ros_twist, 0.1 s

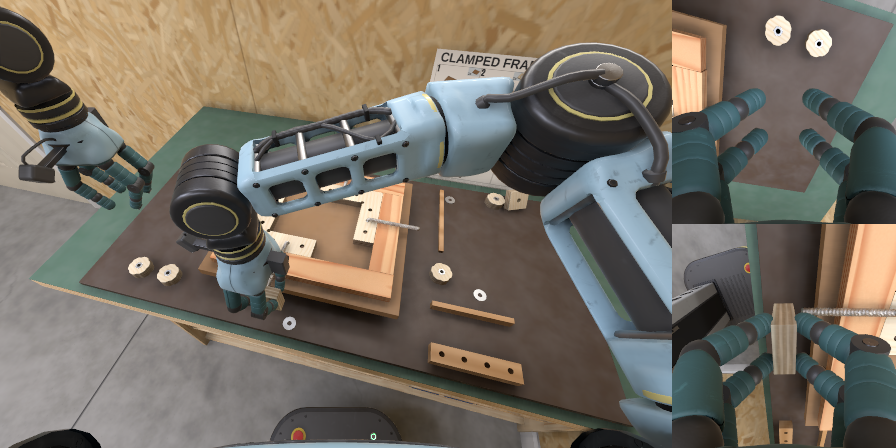R 311 113 120, 0 -1 -100, 97 -24 0, 12, tips 19 -14 130, 19 14 130, -19 15 130, -19 -14 130. L 448 346 198, 0 0 -100, 0 100 0, 27, tips 19 21 131, 19 -21 131, -19 -21 131, -19 21 131. Base. Head 0 52. Camera 129 2 528, 61 0 -79, 0 -100 0

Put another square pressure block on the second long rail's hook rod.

right_twist: {linear: {x: -0.002, y: 0.000, z: -0.009}, angular: {x: 0.00, y: 0.00, z: 0.00}}
right_gripper: {position: 0.000}
right_thumb: {thumb_x: 0.000, thumb_y: 0.000, thumb_z: 0.000}
right_index: {index_x: 0.000, index_y: 0.000, index_z: 0.000}
right_middle: {middle_x: 0.000, middle_y: 0.000, middle_z: 0.000}
right_ring: {ring_x: 0.000, ring_y: 0.000, ring_z: 0.000}
left_twist: {linear: {x: 0.000, y: 0.000, z: 0.000}, angular: {x: 0.00, y: 0.00, z: 0.00}}
left_gripper: {position: 0.027}
left_thumb: {thumb_x: 0.000, thumb_y: 0.000, thumb_z: 0.000}
left_index: {index_x: 0.000, index_y: 0.000, index_z: 0.000}
left_middle: {middle_x: 0.000, middle_y: 0.000, middle_z: 0.000}
left_ring: {ring_x: 0.000, ring_y: 0.000, ring_z: 0.000}
cmd_vel: {linear: {x: 0.000, y: 0.000}, angular: {z: 0.00}}
head: {pan: 0.00, tilt: 0.00}
